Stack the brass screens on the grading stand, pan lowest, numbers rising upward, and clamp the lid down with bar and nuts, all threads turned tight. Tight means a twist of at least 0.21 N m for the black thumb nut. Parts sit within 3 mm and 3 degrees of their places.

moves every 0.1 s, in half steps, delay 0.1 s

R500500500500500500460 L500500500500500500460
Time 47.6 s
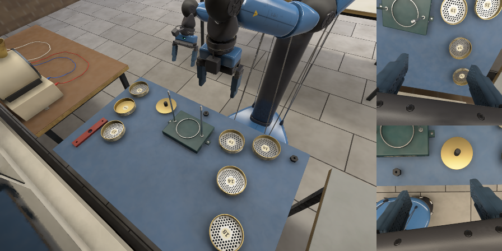C554 R482641448478592466411495545094e571605483 L514599353500600500583500445094e582565387

R500494486498496500460 L511512492501484504460
R500484465496490501460 L527530481501460508460
R502472443492484499500 L545546470504438513500
R507464426490478500460 L559552465507422517500
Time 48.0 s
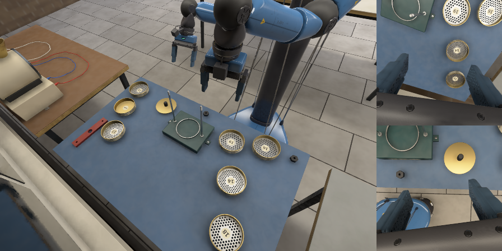C554 R482638441481590462408497538076e568606482 L519605349494600501595506470083e588573386

R510462419490476500464 L565554466509416519460
R514462420489476498500 L568550472509414519472
R515468434491480497500 L571544479511414518500
R512476453494486499500 L573536487515416518500
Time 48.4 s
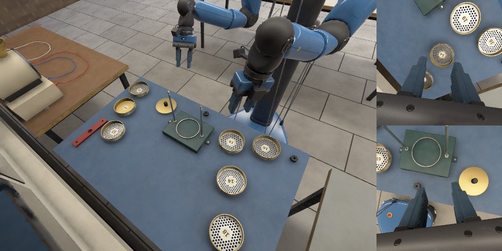C554 R485630424489588453403499522040e561606481 L534616343479598500592520534041e606588388

R509484472496492499500 L576530493518416519500
L577526497520416519500
R502498500498498500500 L578520502522416520500
L577512509522416522500
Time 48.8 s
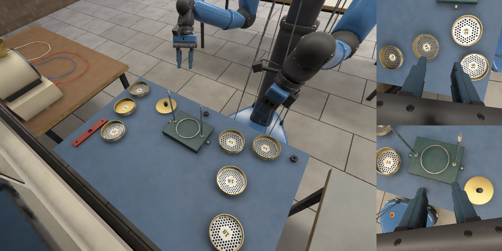C554 R486628420491587451402500519040e559606480 L548621342468595497556522580041e619596393

L577506513524418522500
L574500517527420524500
L564496519526432522500
L548494518521448517500
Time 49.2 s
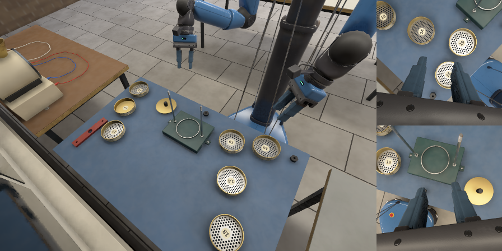C554 R486628420491587451402500518040e559606480 L565622345455589491496509600041e636603404

L528496511512466510500
L511498504505486503500
hold
hold
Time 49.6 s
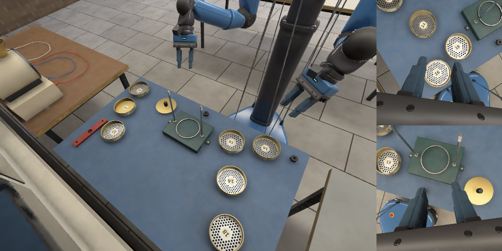C554 R486628421491587451402500518040e559606480 L570621347451586488475500597041e642605411

hold
L500500502 B502498500
B507494499
R498500500 B514489498
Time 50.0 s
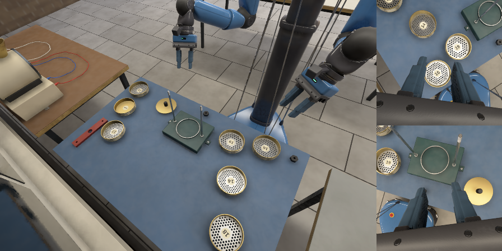C554 R485628420491587451402500518040e557606480 L569621347451586488476500597041e641605411

B520484498
B526480497
B530476496
B534473496
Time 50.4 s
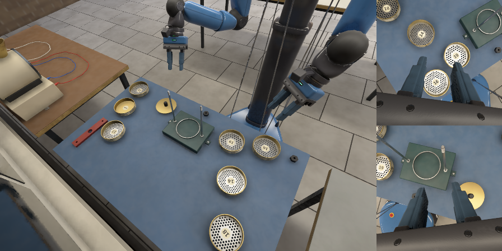C554 R471628417490587451402500519040e545606476 L555621343451586488477500597041e627605406

B535472496
B535472496
B533473496
B531476496
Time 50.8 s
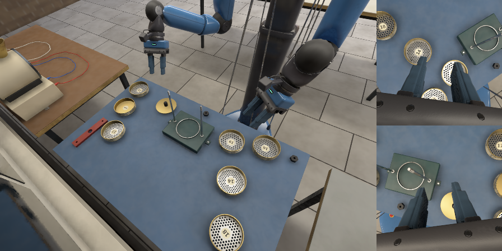C554 R451628413490587451402500520040e526606471 L534621338451587489478500598041e608605400

B527479496
B522482497
B516487498
B509493499
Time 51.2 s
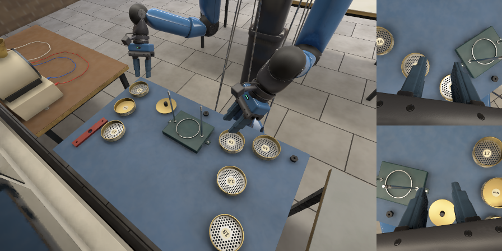C554 R439629411490587451402500521040e516606468 L521621334451587490479500598041e597605397

hold
hold
hold
hold
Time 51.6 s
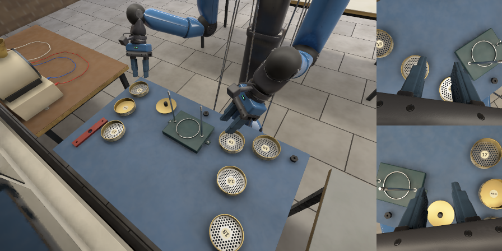C554 R438628411489587451402500521040e513606468 L520621334451586489479500598041e594605396

hold
hold
hold
hold
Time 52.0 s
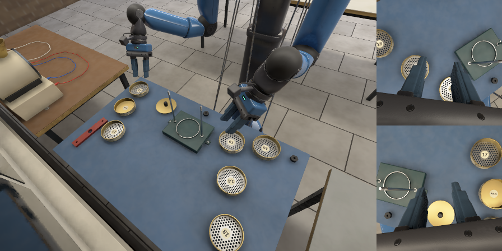C554 R437629410489587451402500521040e513606468 L519621334451587490479500598041e594605396

hold
hold
R500506500e500506500 L500506500e500506500
R498520500e500520500 L498520500e500520500
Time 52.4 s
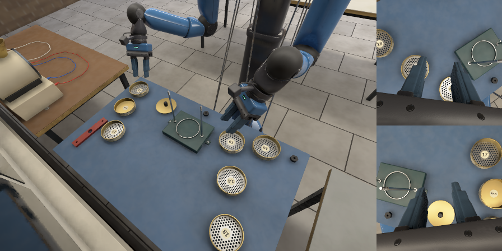C554 R438629411489587451402500521040e513606468 L520621334451586489479500598041e594606396

R498534500e500534500 L498534500e500534500
R500546500e502540502 L500544500e502542502
R502550500e504542501 L500550500e503542504
R502546500e502542502 L502548500e502542502
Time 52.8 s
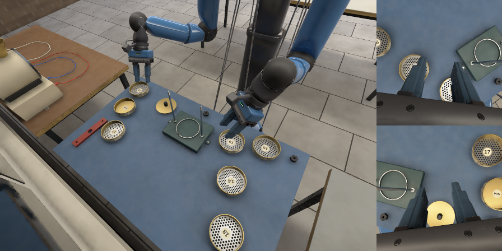C554 R438637411489587451402500521040e513612468 L520629334451587490479500598041e594612396

R500540500e500542500 L502542500e500542500
R500540500e500542500 L500540500e500542500
R500540500e500542500 L498540500e500542500
R500540500e500542500 L500540500e500542500
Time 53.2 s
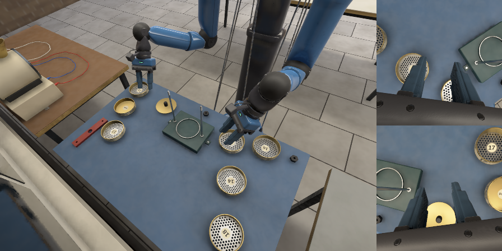C554 R438647410489587451402500521040e514622468 L520639334451587489479500598041e595621397

R500540500e500542500 L500538500e500542500
R500534500e498542498 L500532500e497540496
R500522500e496534499 L500520500e497532494
hold
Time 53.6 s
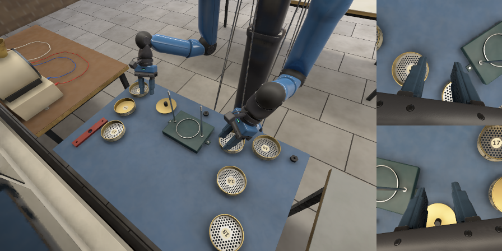C554 R438655410489587451402500521040e513632468 L520647334451587489479500598041e594632396

hold
hold
hold
hold
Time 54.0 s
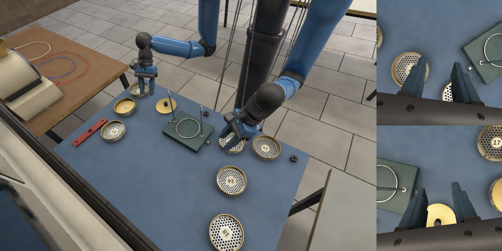C554 R438655410489587451402500521040e513633468 L520647334451587489479500598041e594632396

R477518506500510500488
R449540513500522500500
R432556516500530500500
R420564520500534500500
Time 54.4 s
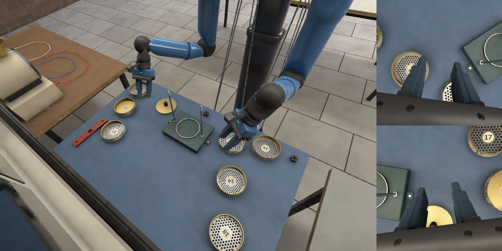C554 R431661412485587453405500532040e512633467 L520647334451587489479500598041e594632396

R416566521500536502500
R416566521500538502500
R416566521500538502500
R420562520500536502500
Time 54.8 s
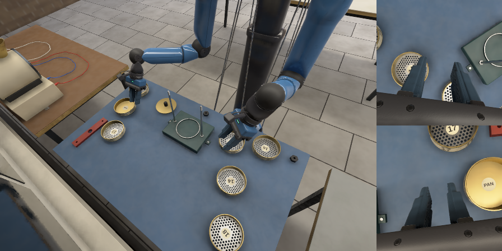C554 R410678417471587459419501559028e503632465 L520647334451587489479500598041e594632396

R436550517500528502500
R451538513500522502500
R475520507
hold
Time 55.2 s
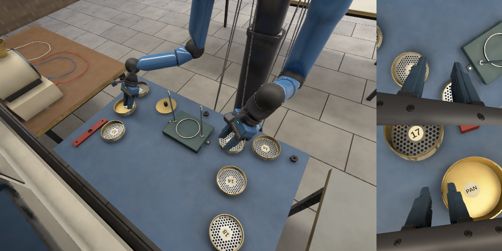C554 R400686420465587464429500571028e498631463 L520647334451587489479500598041e594632396

R500498500
R500498500
hold
hold
R500514500500502498500
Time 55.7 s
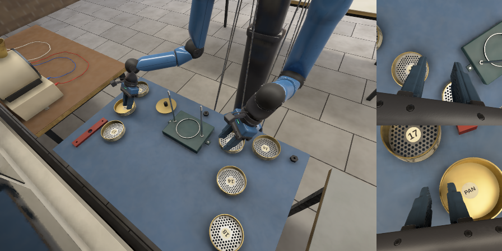C554 R400686420464586465430500571028e497631463 L520647334451587489479500598041e594632396

R500530500
R500538500
R500540500
R500532500
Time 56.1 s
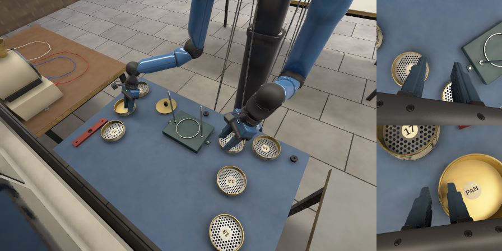C554 R400692420465587465430501572028e496631463 L520647334451587489479500598041e594632396

R502522500
hold
hold
R500500500
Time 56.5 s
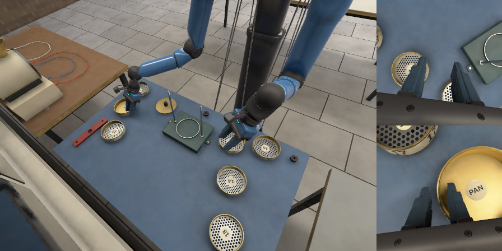C554 R400697420465587465430501572028e496631463 L520647334451587489479500598041e594632396

R500500500500500500472
hold
hold
hold
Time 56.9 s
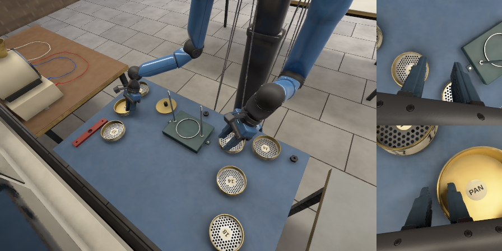C554 R400697420465587465430500572015e496631463 L520647334451587489479500598041e594632396

hold
hold
R502488500
R506468499
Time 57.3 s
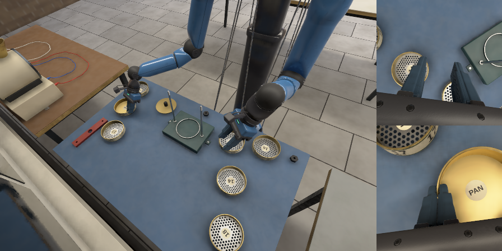C554 R400697420465587465430501571005e496631463 L520648334451587489479500598041e594632396

R526456495502498500500
R555456488504494497500
R580466482504490497500
R598478479504486497500
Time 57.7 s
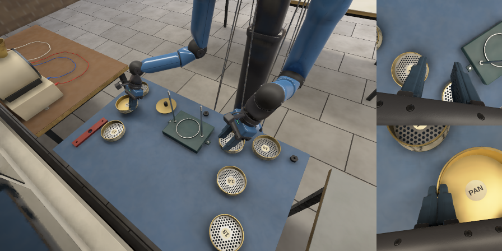C554 R410687417468588465427500569005e505632465 L520648334451587489479500598041e594632396

R608486481506486497500
R611490482505484495500
R611494486503484495500
R612494490504482497500
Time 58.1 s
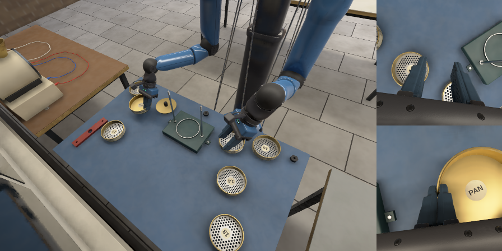C554 R434685413474590465420500560005e520632471 L520648334451587489479500598041e594632396

R613494494504482497500
R613494496502482498500
R613494498502480498500
R611492499502478500500
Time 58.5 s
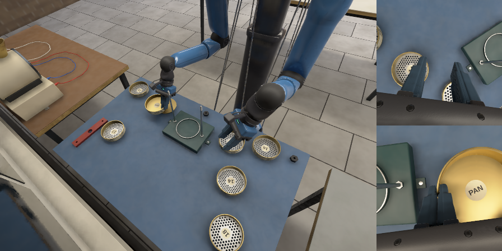C554 R456684412479591464414500550005e531630480 L520648334451587490479500598041e594632396

R611492497500476500500
R613494494500474498500
R611496486498470500500
R608494477496466501500
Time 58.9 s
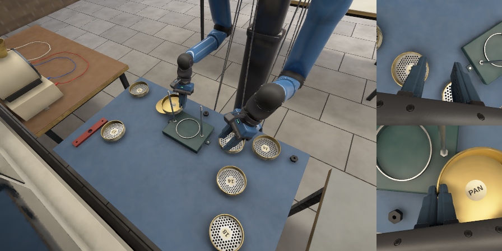C554 R484682411487591461405500531005e535624500 L520647334451587489479500598041e594632396

R592494467494466499500
R570496461494468499500
R547496457494470501500
R528496452494472501500
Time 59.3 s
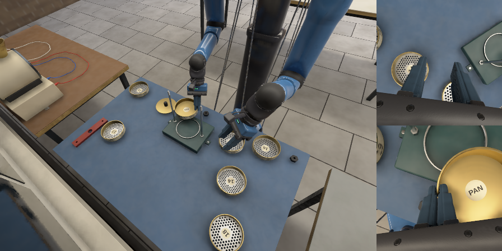C554 R498682404496590456400501510005e528623505 L520647334451587489479500598041e594632396

R512496443494472499500
R498498433494470499500
R489506437492474501500
R486518454494482501500
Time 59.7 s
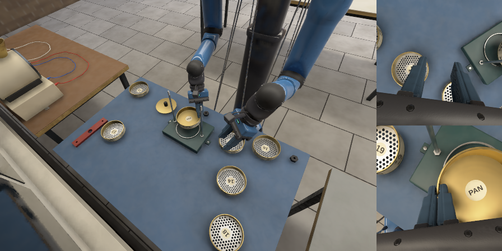C554 R500682390508587452401501486005e523629493 L520647334451587489479500598041e594632396

R489520473496488501500
hold
hold
hold
